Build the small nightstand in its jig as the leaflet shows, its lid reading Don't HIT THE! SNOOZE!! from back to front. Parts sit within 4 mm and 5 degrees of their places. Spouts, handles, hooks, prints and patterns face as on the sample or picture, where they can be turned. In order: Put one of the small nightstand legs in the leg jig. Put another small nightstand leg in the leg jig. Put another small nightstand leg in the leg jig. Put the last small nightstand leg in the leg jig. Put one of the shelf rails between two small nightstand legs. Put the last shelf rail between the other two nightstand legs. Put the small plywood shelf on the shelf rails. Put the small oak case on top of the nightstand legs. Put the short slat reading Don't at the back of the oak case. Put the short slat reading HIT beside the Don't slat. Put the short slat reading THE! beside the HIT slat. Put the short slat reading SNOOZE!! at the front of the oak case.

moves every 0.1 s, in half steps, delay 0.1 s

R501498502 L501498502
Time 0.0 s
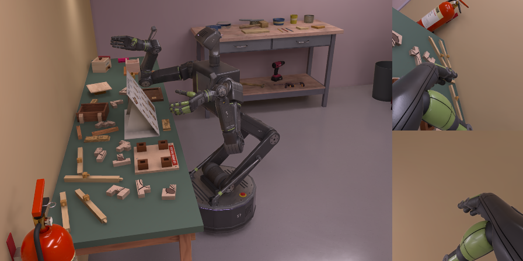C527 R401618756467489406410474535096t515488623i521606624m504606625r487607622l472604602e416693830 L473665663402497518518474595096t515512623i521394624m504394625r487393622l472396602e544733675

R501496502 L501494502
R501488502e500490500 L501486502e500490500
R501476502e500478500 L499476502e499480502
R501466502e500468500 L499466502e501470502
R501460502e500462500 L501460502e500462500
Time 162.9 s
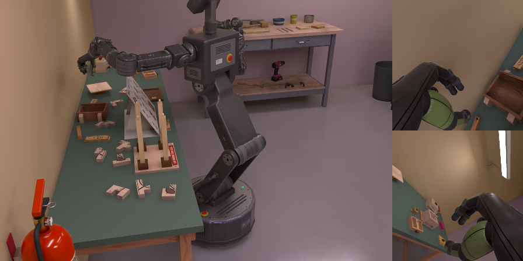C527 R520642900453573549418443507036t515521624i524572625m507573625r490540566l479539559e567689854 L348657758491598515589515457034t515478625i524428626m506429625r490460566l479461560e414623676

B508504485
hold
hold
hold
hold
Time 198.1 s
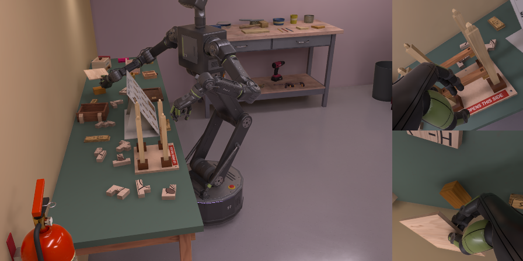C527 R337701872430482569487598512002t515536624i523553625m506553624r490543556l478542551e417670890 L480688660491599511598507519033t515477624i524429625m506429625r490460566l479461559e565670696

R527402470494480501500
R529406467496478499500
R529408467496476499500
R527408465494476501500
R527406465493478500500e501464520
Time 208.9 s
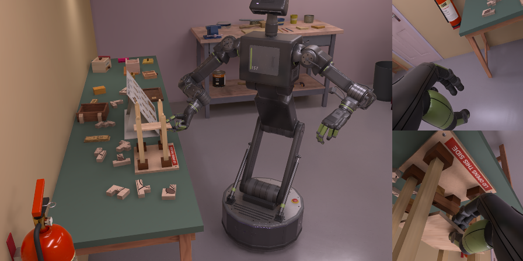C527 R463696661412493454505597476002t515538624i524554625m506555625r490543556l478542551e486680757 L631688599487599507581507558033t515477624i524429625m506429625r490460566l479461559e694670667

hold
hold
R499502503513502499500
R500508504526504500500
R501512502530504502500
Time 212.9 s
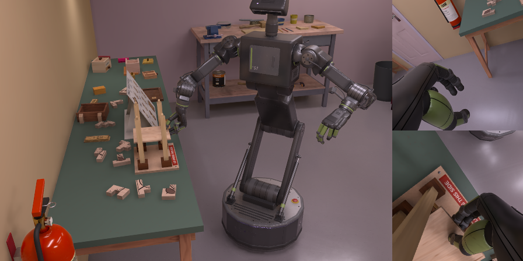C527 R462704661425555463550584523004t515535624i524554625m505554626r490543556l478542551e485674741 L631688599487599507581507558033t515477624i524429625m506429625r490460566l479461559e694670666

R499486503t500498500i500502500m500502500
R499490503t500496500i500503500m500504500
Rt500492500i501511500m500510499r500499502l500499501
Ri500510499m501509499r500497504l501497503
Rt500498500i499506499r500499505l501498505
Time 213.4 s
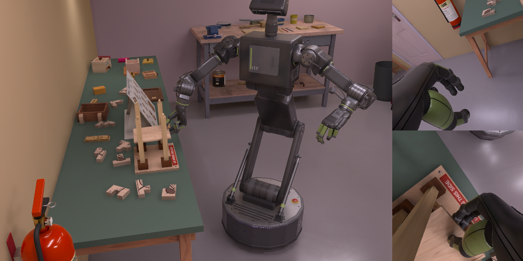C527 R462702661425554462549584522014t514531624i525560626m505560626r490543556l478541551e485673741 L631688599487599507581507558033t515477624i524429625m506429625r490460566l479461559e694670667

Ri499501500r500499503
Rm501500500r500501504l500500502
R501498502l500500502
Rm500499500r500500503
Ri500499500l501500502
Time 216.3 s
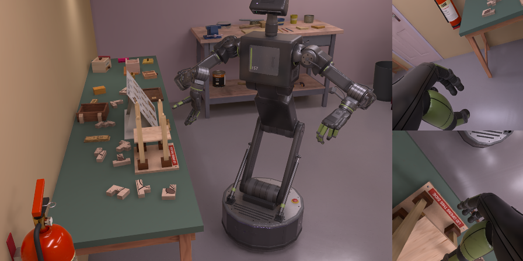C527 R480687668425554462549584522096t515489623i521605625m504601627r487595624l472590608e481668742 L631688599487599507581507558033t515477624i524429625m506429625r490460566l479461559e694670667

Rl501505497
Rl501503499
R499496510t500514501i500487501m500490500r500490500l500485506 L499492503498500501500
R496486527499502498500t500517501i500484501m500488500r500488500l500493504e484482520 L498478508490502504500
R490476547501504497500t500514501i500487501m500489500r500489500l500494503e469464537 L496462512482504505500
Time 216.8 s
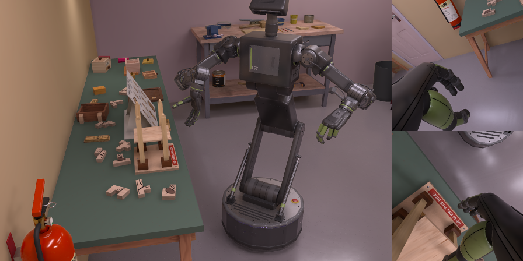C527 R480687669425554462549584522096t515491624i521602625m504604626r487604622l472599605e481668742 L631687599487599506581507558033t515477624i524429625m506429625r490460566l479461559e694670667

R484466565500506496500t500512500i500488500m500488500r500489500l501489501e459446555 L494446516475504506500
R483460577500506493500t500513500i500488500m500488500r500489500l501490502e455434571 L491436520472504508500
R482456587502506492500t500512500i500490500m500488500r500489500l500488500e463440580 L491428520469506510500
R481456593502506492500t500504500m500488500r500489500l500496500 L493428519466506510500
R480454591500506493500t500502500i500496500m500495500r500495500l500496500 L493428519466506510500
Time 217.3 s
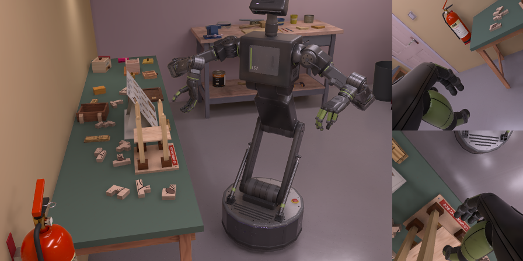C527 R476678686426558466554582520052t515515624i521579626m504583626r488584622l473582609e471654758 L629673602480597484582526551033t515477624i524429625m506429625r490460566l479461559e694673671

R480454591501508490500t500502500m500496500r500495500 L493428519466506510500
R481452593501508490500t500504499i500496499 L492426517466508510500
R480452591500506493500t500501500i500499500 L492430517467508512500
R481452593501506494500t500501500 L494434516469506510500
R481452593502508492500 L495444515472504508500
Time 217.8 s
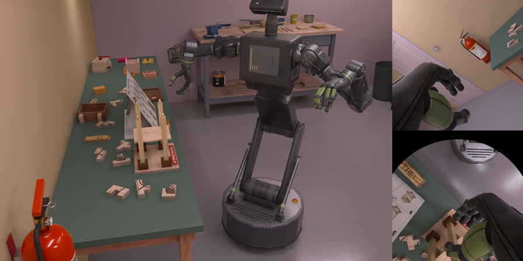C527 R470666711429564470562577517041t515519624i521574625m504576626r488576622l473578609e470642783 L627653605469584455581548534033t515477624i524429625m506429625r490460566l479461559e692677673

R481452593502508492500 L496454512478504507500
R482454587500506493500 L498468508486502504500
R485458581500506493500 L500484504494502502500
R486462571501506494500
R488470555501504494500
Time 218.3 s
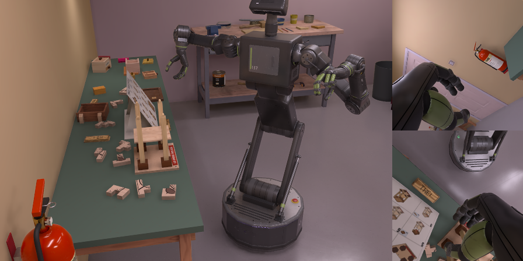C527 R465653738432569475568572513042t515519624i521575626m504576626r488576622l473578609e484620815 L626642607464573443580556522033t515477624i524429625m506429625r490460566l479461559e690679672

R491480539
R495492518
R498498504500502500500
L499500498
hold
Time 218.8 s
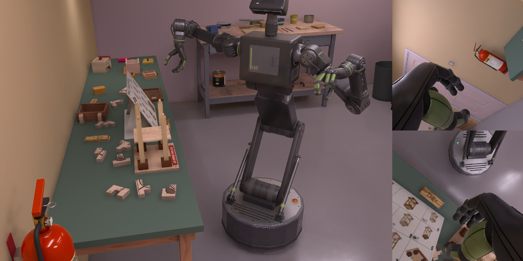C527 R464650745433571476570570512042t515519624i521575626m504576626r488576622l473578609e489616820 L626642607464574443580556522033t515477624i524429625m506429625r490460566l479461559e690679672

hold
hold
hold
R501500497
hold
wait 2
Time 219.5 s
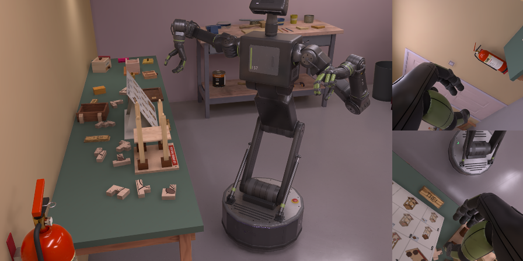C527 R464650744433571477570570512042t515519624i521575626m504576626r488576622l473578609e489616819 L625642607464574443580556522033t515477624i524429625m506429625r490460566l479461559e690679672

B500499500
B499494502
B496486505
R496500505 B494477508
B493470510
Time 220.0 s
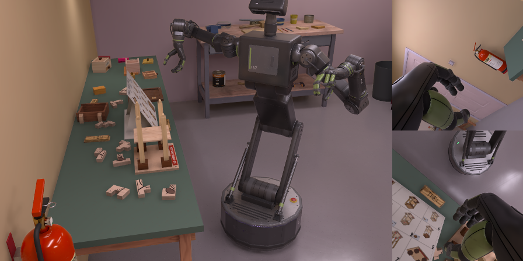C527 R461650745433570476570571513042t515519624i521575626m504576626r488576622l473578609e484616822 L624643610464574443579557523033t515477624i524429625m506429625r490460566l479461559e688679677

B491462512
B489456514
B488450516
B487446518
B487442520
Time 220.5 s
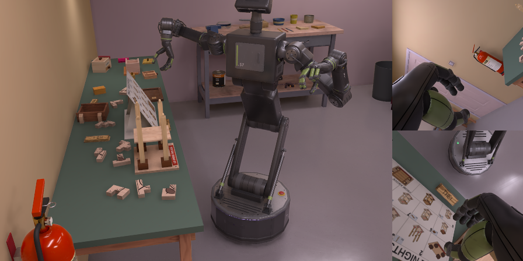C527 R442650757435570472569570517042t515519624i521575626m504576626r488576622l473578609e462616834 L613642631468574441578556528033t515477624i524429625m506429625r490460566l479461559e673679701

B486440520
B485438520
B485437521
B486438521
B486439520
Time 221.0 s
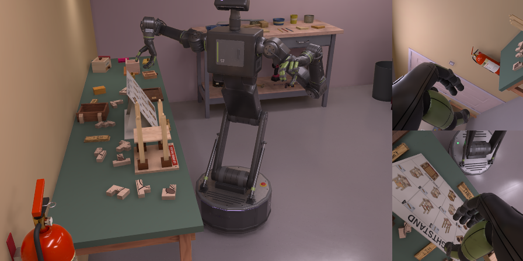C527 R417650769437571467568570522042t515519624i521575626m504576626r488576622l473578609e430616847 L597642657473574438575556534033t515477624i524429625m506429625r490460566l479461559e651679731

B486442519
B487446518
B489451516
B490457514
B491463512
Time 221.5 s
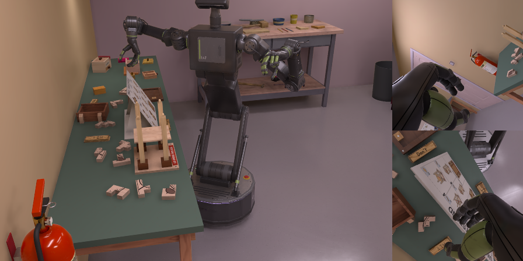C527 R396650778439571463566570526042t515519624i521575626m504576626r488576622l473578609e407616855 L583642677477573436573556538033t515477624i524429625m506429625r490460566l479461559e635679751

B492470510
B495478507
B497487505
B499494502
hold
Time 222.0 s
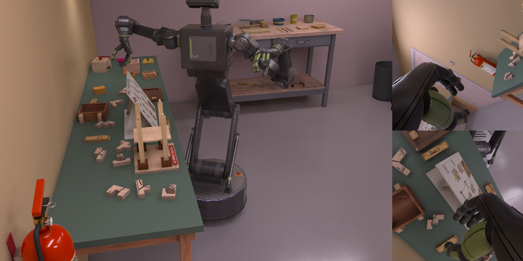C527 R386650781441571461565570528042t515519624i521575626m504576626r488576622l473578609e393616859 L575642686479574436572556540033t515477624i524429625m506429625r490460566l479461559e624679764

hold
hold
hold
hold
hold
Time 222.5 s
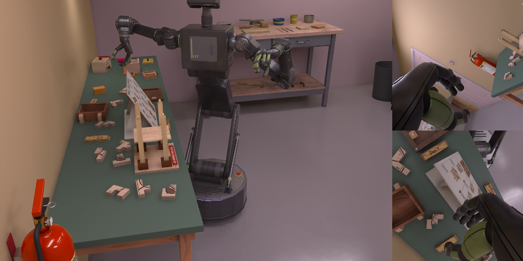C527 R386650780440571462565570528042t515519624i521575626m504576626r488576622l473578609e393616859 L576642685478574436572556540033t515477624i524429625m506429625r490460566l479461559e624679764

hold
hold
R485500511504500499500
R467502526508500497500
R452506540511500496500
R442510547513502495500
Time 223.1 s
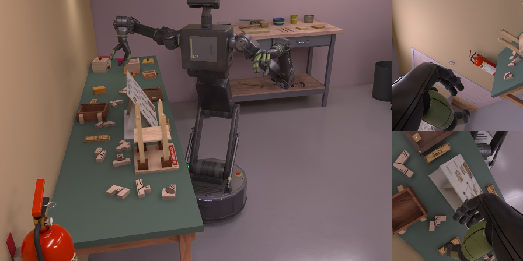C527 R383651783441572464566569530042t515519624i521575626m504576626r488576622l473578609e394615861 L576642685478574436572556540033t515477624i524429625m506429625r490460566l479461559e624679764

R436526547514506493500
R435546539516510490500
R451568517514516485500
R469586496509520482500
R481592481507520483500
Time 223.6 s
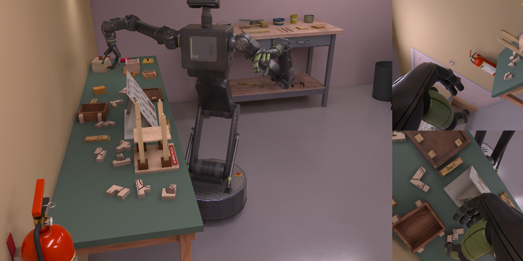C527 R367661794446581478574558533042t515519624i521575626m504576626r488576622l473578609e396613863 L576642685478574436572556540033t515477624i524429625m506429625r490460566l479461559e624679764

R488594477505522484500
R492594475504522482500
R492594477502522482500
R492594477503520484500
R492594482503518484500
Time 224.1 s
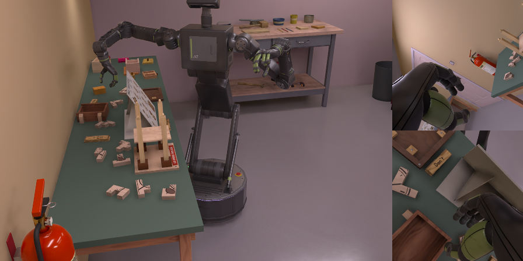C527 R363691788459591493590541517042t515519624i521575626m504576626r488576622l473578609e387624850 L576642685478574436572556540033t515477624i524429625m506429625r490460566l479461559e624679764

R494586487501512489500
R495576491500506494500
R497562497
R497546499
R500522500
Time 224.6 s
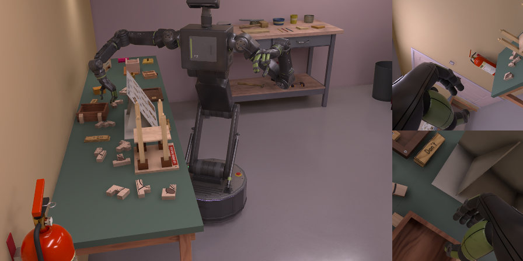C527 R362713786466594498594534510042t515519624i521575626m504576626r488576622l473578609e385632842 L576642685478574436572556540033t515477624i524429625m506429625r490460566l479461559e624679764

hold
hold
hold
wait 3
R502496499500502500500
hold
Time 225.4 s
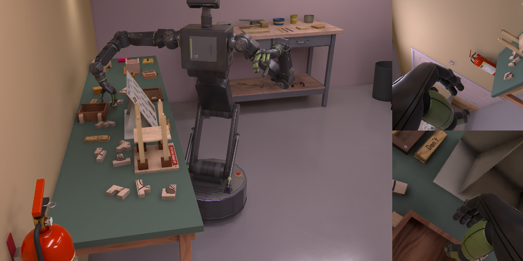C527 R362715786466594497593534510042t515519624i521575626m504576626r488576622l473578609e385632842 L576642685478574436572556540033t515477624i524429625m506429625r490460566l479461559e624679764

hold
hold
R493512511
R487528519501498502500
R486542520
R486552515
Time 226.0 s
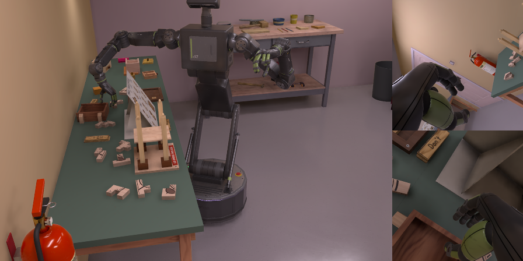C527 R360719788466594498593535511042t515519624i521575626m504576626r488576622l473578609e385633842 L576642685478574436572556540033t515477624i524429625m506429625r490460566l479461559e624679764

R489550510
R495544504i500499500r500497500l500497500
R498534501t500506499i500496499m500498499
R500522500t500503500i500497500m500497500
R501510502t500507499i500496499m500497499l500499500
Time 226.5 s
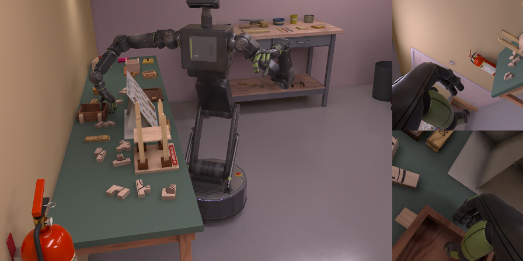C527 R358730790466594498593534511040t515520624i521574625m504575625r488573622l473576609e384638839 L576642685478574436572556540033t515477624i524429625m506429625r490460566l479461559e624679764

Rt500499500i499500500m500498500
Ri500501500
Rt500502501i500497501m500496501r500494500l500495500
Rm500496500
Ri500495500m500495500r500494500l500495500
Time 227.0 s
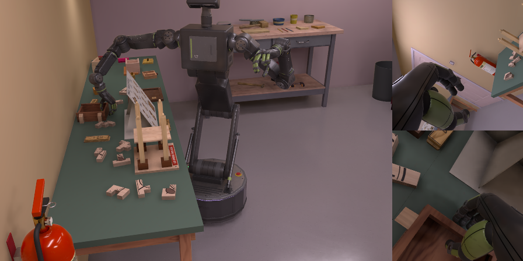C527 R358732790466594498593535511032t515524624i521570626m504570625r488570622l472572609e384639838 L576642685478574436572556540033t515477624i524429625m506429625r490460566l479461559e624679764

Rt500505500i500493500m500495500r500494500l500495500
Rt499505500i500494500m500495500r500494500l500495500
Rt499505500i500494500m500495500r500494500l500495500
Rt500505500i500493500m500495500r500494500l500494500
Rt500505500i500498500m500495500r500494500l500494500
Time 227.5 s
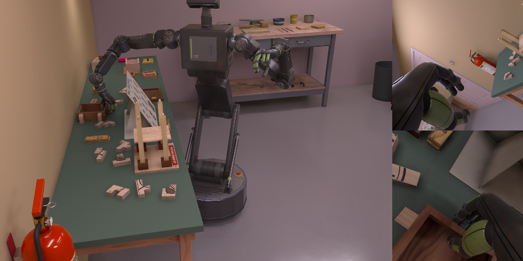C527 R358732790466594498593534511016t515531625i521562626m504563625r488560622l472564609e384639838 L576642685478574436572556540033t515477624i524429625m506429625r490460566l479461559e624679764

Rt500505500m500495500r500494499l500494500
Rt500500499i500501499m500495500r500494499l500494500
R500498500t500502499i500497499m500500499r500498499
Rt501511497i500493498m500498499r500498499l501497500
Rt502519494i499489497m500497498r501497499
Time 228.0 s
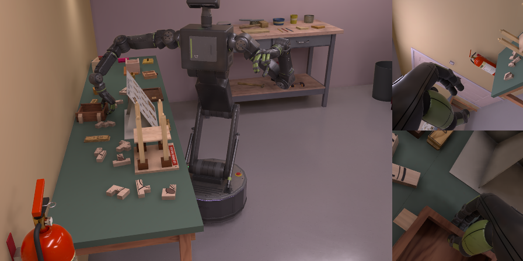C527 R358732790466594498593534511011t515533624i521559625m504558625r487555622l472556609e384639838 L576642685478574436572556540033t515477624i524429625m506429625r490460566l479461559e624679764

Rt502523492i499488496m500495498
Rt502521492r501496498
R502496499501500502500
Ri499487495
Rt501519493
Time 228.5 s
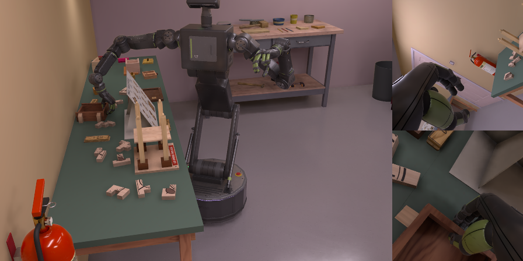C527 R358732790466594498593534511007t516536624i521558626m504558625r488555622l473555609e384639838 L576642685478574436572556540033t515477624i524429625m506429625r490460566l479461559e624679764

R501498502
R501494502
R501474502
R502448499
R503424497501502502500r500498499
R508406493501504502500
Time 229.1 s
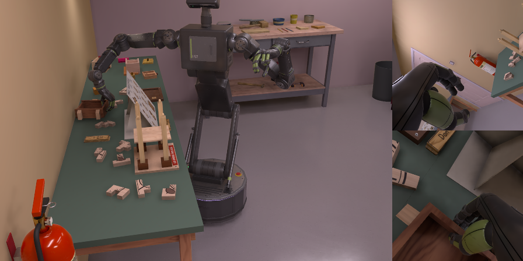C527 R358725790466594498594534511007t515536624i520558626m504558625r488555621l473555609e384637840 L575642685478574436572556540033t515477624i524429625m506429625r490460566l479461559e624679764

R519398481503510501500
R527398468506516498500
R536402456508520497500
R540408450509522497500
R543410447509524495500
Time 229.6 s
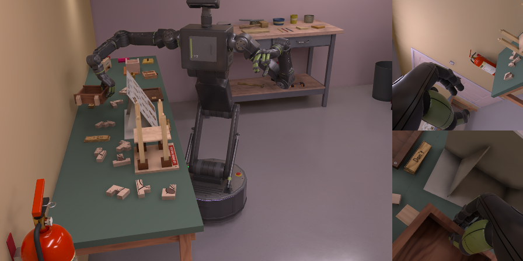C527 R364699782469595507595531500007t515536624i520558625m504558625r487555621l473555609e385631842 L576642685478574436572556540033t515477624i524429625m506429625r490460566l479461559e624679764

R543412447509526495500
R542412450509526497500
R542412450509524497500e492510446
R543410447509524497500
R545412447509526497500
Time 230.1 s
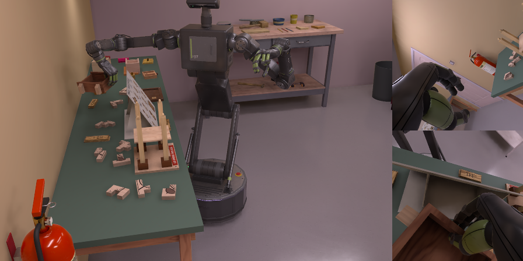C527 R375675768477595521594527481007t515536624i520558625m504558625r487555621l473555609e383636830 L576642685478574436572556540033t515477624i524429625m506429625r490460566l479461559e624679764

R550416447509526497500e499492435
R555422450509526497500e500472443
R569436453510528499500e500462456
R584452454510530503500
R595468457508532506500
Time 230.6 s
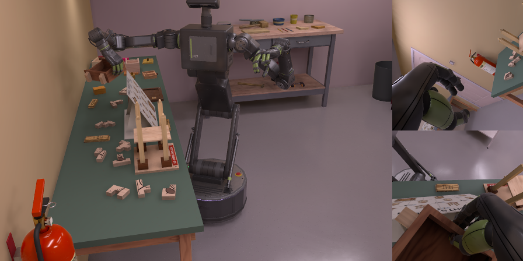C527 R391656754487593534588527460007t515536624i520558625m504558625r487555621l473555609e382632814 L576642685478574436572556540033t515477624i524429625m506429625r490460566l479461559e623679764

R601482461508530506500
R603488463509530508500
R602490465509530508500t501518493m500495497r500498500
R602492465509530508500e512490447
R602492465509530508500e519484443
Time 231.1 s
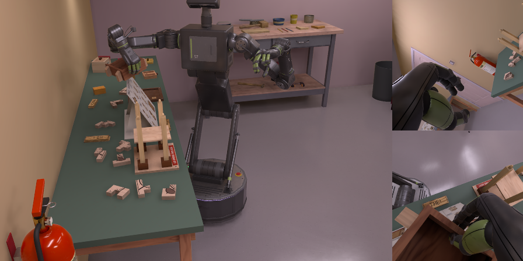C527 R419652744493589544571535440007t515536624i520558625m504558625r487556622l473555609e384631802 L576642685478574436572556540033t515477624i524429625m506429625r490460566l479461559e624679764

R602492465509530508500
R600492466509530508500
R595490468507530508500
R583492472506526506500i500486494m501495498r501496499
R567494479506520504500
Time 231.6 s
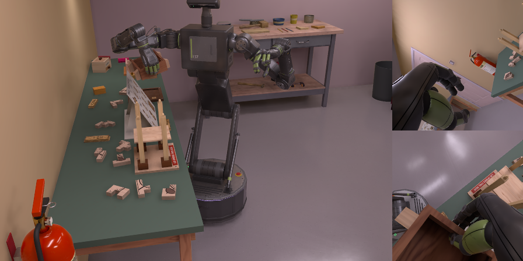C527 R448650733500586551548545425007t514536624i520558625m504558624r487556622l473555609e392626782 L576642685478574436572556540033t515477624i524429625m506429625r490460566l479461559e624679764

R548494486505516502500
R525494493
R506496500
R499496503503500501500
hold
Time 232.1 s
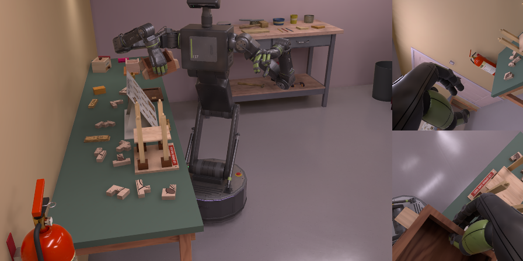C527 R455650731503585553542547422007t515536624i520558625m504558624r488555622l473555609e395625778 L576642685478574436572556540033t515477624i524429625m506429625r490460566l479461559e624679764

hold
hold
hold
R498498505
R496498506
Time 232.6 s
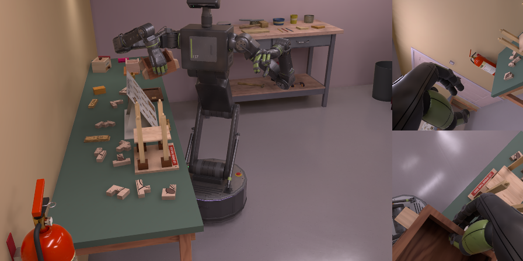C527 R455650731503585553542547423007t515536624i520558625m504558624r488555622l473555609e396625777 L576642685478574436572556540033t515477624i524429625m506429625r490460566l479461559e623679764

hold
hold
hold
B501502498
B503506492
B507512482
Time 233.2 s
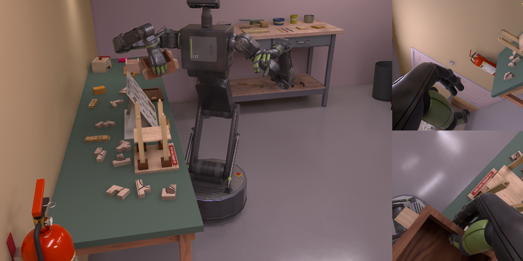C527 R455650732503585553542547423007t515536624i520558625m504558624r488555622l473555609e395625778 L576642685478574436572556540033t515477624i524429625m506429625r490460566l479461559e624679763

R504496499503500501500 B512519473
Ri500486495m500496499 B516526464
R505498496 B520532456
B523537449
B526542443
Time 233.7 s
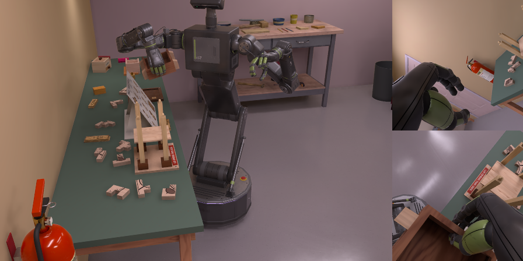C527 R454650729509585553533547418007t515536624i521558625m504558625r488555622l473555609e401625781 L569642668471574439576556532033t515477624i524429625m506429625r490460566l479461559e626679741

B529546435
B532549430
B535551426
B537554423
B537555421
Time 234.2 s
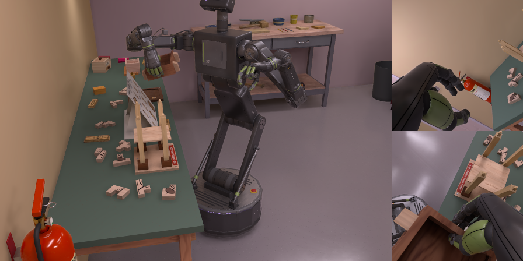C527 R453650722522585549512547413007t515536624i522557625m504558625r488556622l473555609e413625786 L549642635457574448582556512033t515477624i524429625m506429625r490460566l479461559e621679691

B537556420
B537556420
B537555421
B536553423
B535552426
